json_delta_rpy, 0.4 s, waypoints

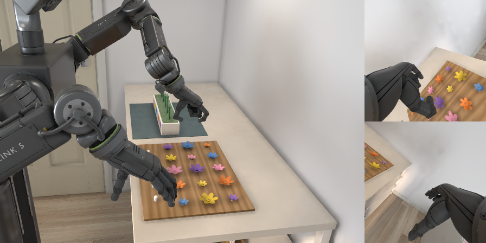R 360 -440 286, 0 0 -100, 100 0 0, 81, tips 13 -10 103, 18 89 104, 3 90 105, -11 90 102, -24 88 86. L 494 -20 232, 0 1 -100, -99 11 0, 29, tips 13 -10 91, 13 -68 91, 5 -36 63, -8 -34 56, -18 -33 50. Base. Camera 376 -924 661, 9 90 -42, 100 -8 4

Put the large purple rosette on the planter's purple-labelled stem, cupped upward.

{"right": {"position": {"x": -0.2, "y": -0.2, "z": -0.1}, "rotation": {"roll": -0.1, "pitch": 0.0, "yaw": 0.0}}, "left": {"position": {"x": 42.8, "y": 67.8, "z": -163.6}, "rotation": {"roll": 0.0, "pitch": 0.0, "yaw": -16.7}, "thumb": {"thumb_x": -0.1, "thumb_y": 0.1, "thumb_z": -0.2}, "index": {"index_x": 0.0, "index_y": -0.1, "index_z": -0.2}, "middle": {"middle_x": 0.7, "middle_y": 0.0, "middle_z": -0.1}, "ring": {"ring_x": -0.3, "ring_y": 0.0, "ring_z": 0.1}, "little": {"little_x": 0.4, "little_y": -0.5, "little_z": -0.2}}}
